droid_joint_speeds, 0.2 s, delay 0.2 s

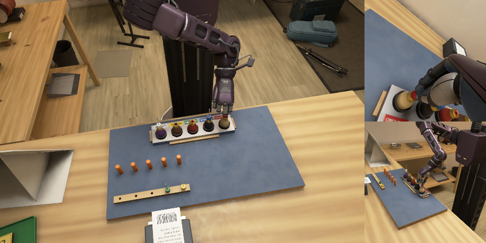R joints 113 6 -123 114 64 -74 129, 462 33 117, 4 0 -100, 97 -25 4, 0, tips 12 34 105, 19 41 104, 6 40 104, -8 34 54, -18 33 49. Torso joints 682. Base. Camera 914 -144 719, -59 4 -81, 15 99 -6

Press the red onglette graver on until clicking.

[0.11, 0.05, 0.09, 0.05, 0.11, -0.04, -0.07, 0.85, 0.000, -0.060, 0.000, 0.006, 0.054, 0.001, 0.002, 0.062, 0.004, 0.000, 0.000, 0.000, -0.001, 0.000, 0.006, 0.000, 0.000, 0.000, 0.00]
